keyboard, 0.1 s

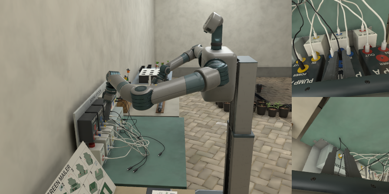R 10 692 2081, -50 82 -28, 49 0 -87, 22. L -255 630 1542, -23 97 3, -12 0 -99, 11. Base. Camera 887, -1 31 95, 100 3 0

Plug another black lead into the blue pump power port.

L> a3 x11
